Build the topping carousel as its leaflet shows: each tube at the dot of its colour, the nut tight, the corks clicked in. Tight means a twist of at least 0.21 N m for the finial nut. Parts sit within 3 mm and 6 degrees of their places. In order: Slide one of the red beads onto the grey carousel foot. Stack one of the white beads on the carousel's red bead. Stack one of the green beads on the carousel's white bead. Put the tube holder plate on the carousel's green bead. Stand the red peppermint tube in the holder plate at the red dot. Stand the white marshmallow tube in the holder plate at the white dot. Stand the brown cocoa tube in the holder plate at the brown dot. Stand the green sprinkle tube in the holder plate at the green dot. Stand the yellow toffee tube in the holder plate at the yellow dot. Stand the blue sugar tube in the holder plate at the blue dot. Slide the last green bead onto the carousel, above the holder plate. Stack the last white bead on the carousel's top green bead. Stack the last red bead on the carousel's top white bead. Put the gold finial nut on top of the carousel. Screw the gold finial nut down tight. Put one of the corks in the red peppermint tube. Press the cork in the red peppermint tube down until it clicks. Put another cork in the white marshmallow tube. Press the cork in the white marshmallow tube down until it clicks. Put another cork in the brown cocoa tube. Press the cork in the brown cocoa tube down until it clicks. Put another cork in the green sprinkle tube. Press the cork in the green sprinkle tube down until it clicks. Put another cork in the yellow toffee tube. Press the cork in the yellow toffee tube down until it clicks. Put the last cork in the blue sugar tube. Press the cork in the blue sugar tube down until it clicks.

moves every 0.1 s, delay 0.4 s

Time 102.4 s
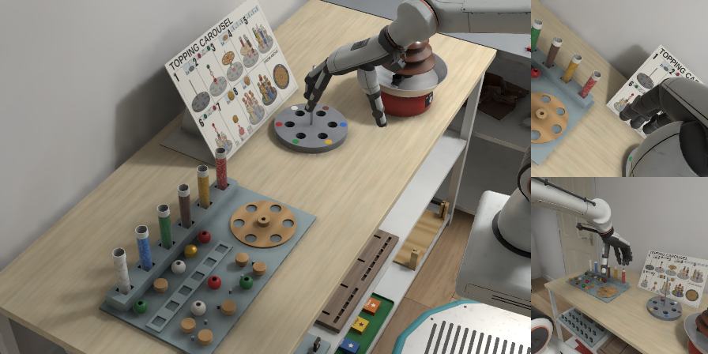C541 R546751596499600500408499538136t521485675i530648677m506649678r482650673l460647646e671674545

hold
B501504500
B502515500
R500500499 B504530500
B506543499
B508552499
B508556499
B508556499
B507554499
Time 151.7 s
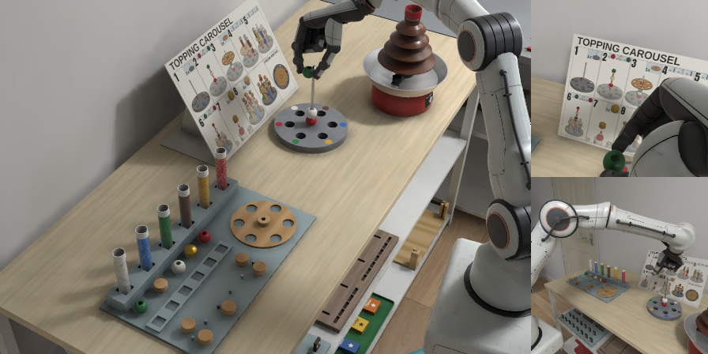C541 R530760660475589461416500555012t522544676i522589677m509564591r485560581l469559574e608695573

R502501507
Rt500505499i501494498
R500499498t500503500i501496499m500500502r500499501l501499501
Rm500499504r500499503l502498503
R500499498t500505499i500495499m500499505r500498504l502498504
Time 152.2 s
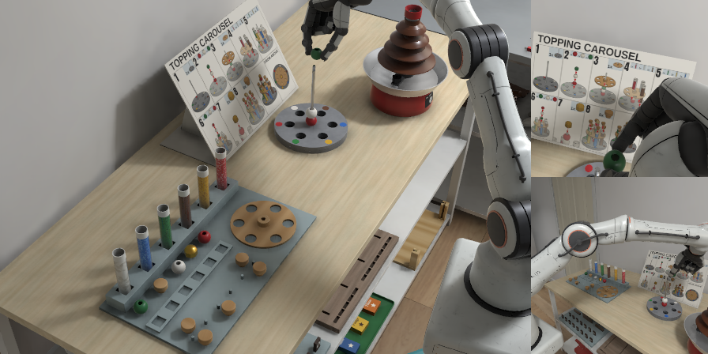C541 R534760676473589463419500558012t522544676i522589678m509564589r485561579l468560572e608706584

R498500493t500507498i500493498m500500502r500500501l501500501
R496500486t501508498m500501499r500501498l500501499
R496500484i501491498m500501497l500501498
R497500487t501509498r500501498l500501498
R499502492t500508498i501492498m500500498r500501498
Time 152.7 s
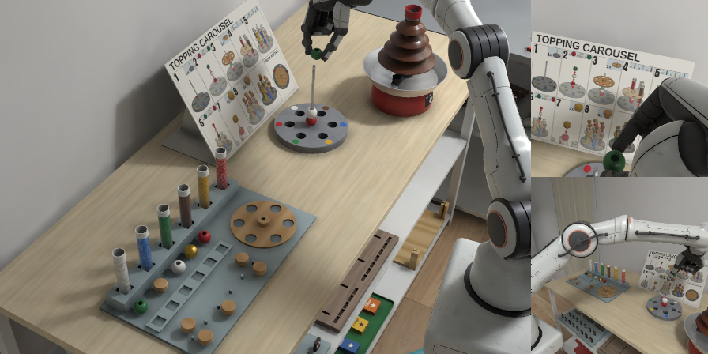C541 R534760675473589463419500558011t522544677i522589678m509563593r486559583l470557576e608705583

R500503497
R500504499
R500505499t501508498
R501506498
R501509498
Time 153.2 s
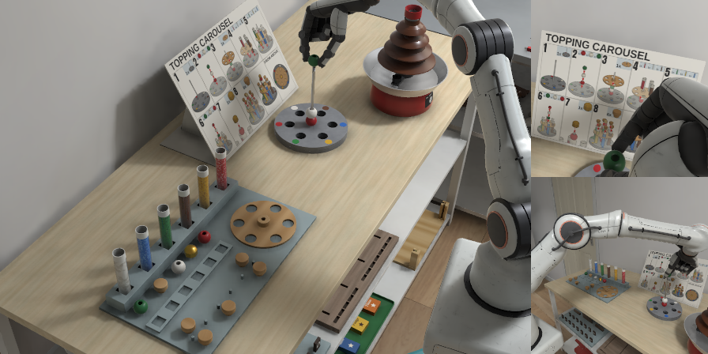C541 R532762670473589463419500558011t521544676i522589678m509564590r486561580l469559573e608700579

R501515499
R500524499
R500531498
R501537498t501509498i501491498
R501540498t501511497i502490497
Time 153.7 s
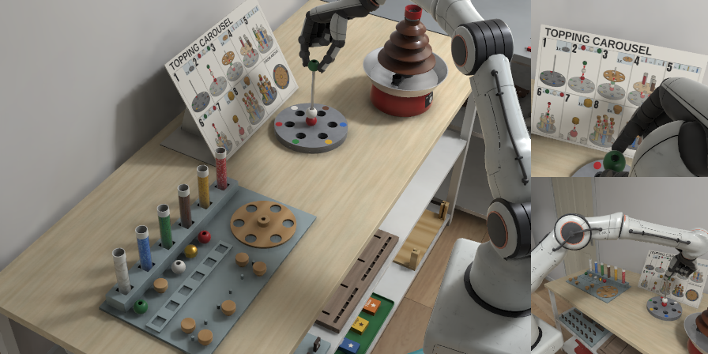C541 R532767670473589463419500558011t522543676i522589678m509564589r486561580l469559573e608701580

R501538498t501513497i502488497
R500532498t501514496i502486496
R500525498t502516496i502485495
R500517498t502517495i502483494
R500511498i503483495
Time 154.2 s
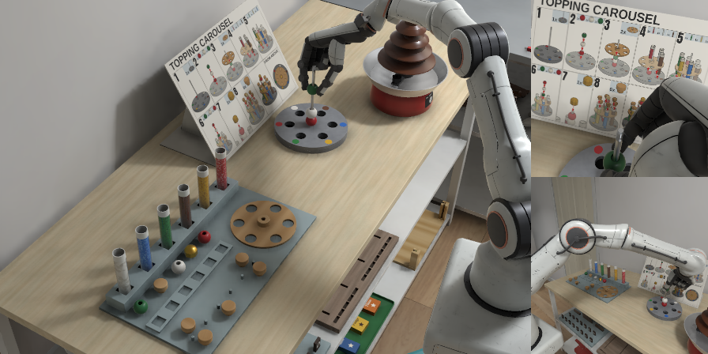C541 R533788670474589463419500558011t521544676i522588678m509563589r486561580l469559573e607705583

R501505498
hold
hold
Rt501512497i501487496
R500500498t500504499i500496499
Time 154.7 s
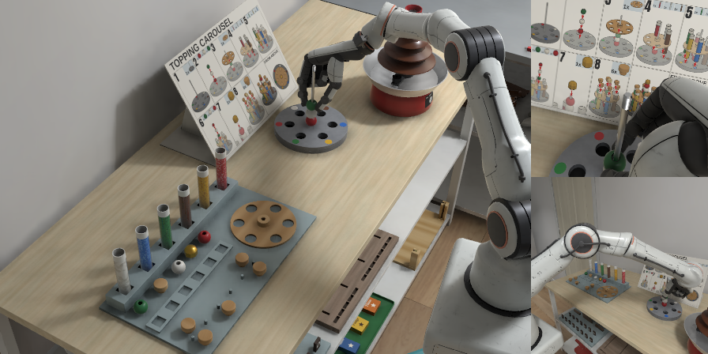C541 R533796670473589463419500558010t522544676i522588678m509563589r486561580l469559573e607707585

Rt500499500i500501500
Rt500499500
R500500499t500498500i500502500
Rt500498500i500502500
Rt500495500i500505500m500499502r500499502l500499502
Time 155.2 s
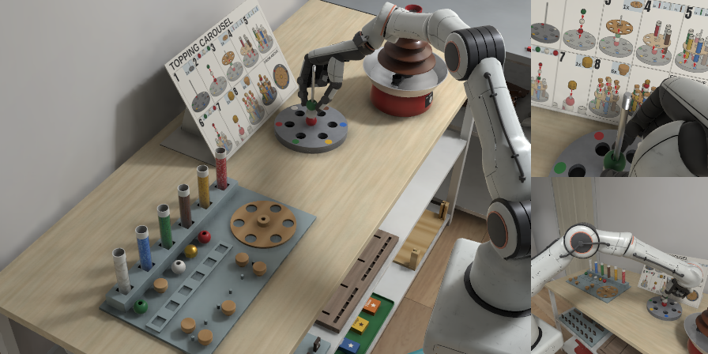C541 R532796670473589463419500558012t522543676i522590678m509563589r486561580l469559573e607707585

Rt500496500m500500503r500500505l500500504
Rm500499510r500499506l501498507
R500496498r500499506l501499504
R500486498i499500500m500497507r500500505l502497505
R501474499m500499505r500497505l501498504
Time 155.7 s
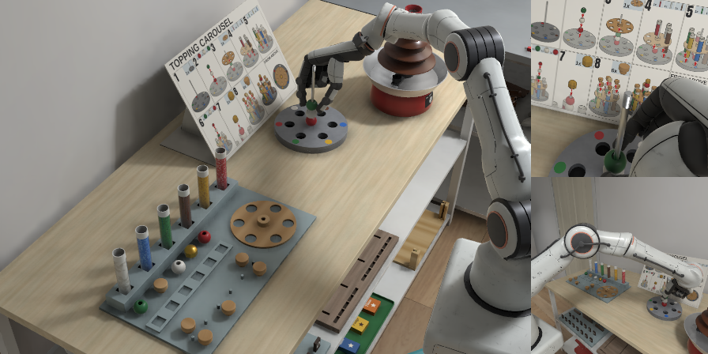C541 R532797670473589463419500558019t521538676i522595678m509563591r486560582l468559575e607707585

R501460499501499500500r500497505l501499504
R500453496501498500500m499501503
R498453491502496500500m499501502r500500502l500500502
R496461485502495499500m500501502l500500501
R493472477502495499500m500501502
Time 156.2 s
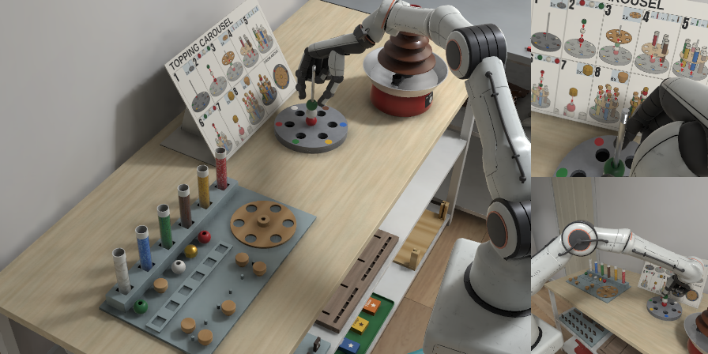C541 R532787669473589463419499558020t521538676i521596678m509560603r486557592l470555583e607704582

R489481469502494498500
R486491460502494497500
R483498453502494497500
R482503449502493497500
R482506449503493497500
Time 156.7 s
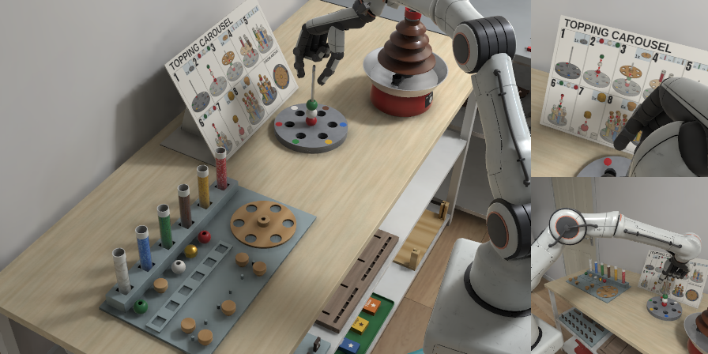C541 R529769660478591466414498551020t521538676i521596678m509562605r486557594l470555585e607695573

R483509449503494497500
R483510448503494497500
R484510449503494498500
R484511449504494499500
R485512449504494500500
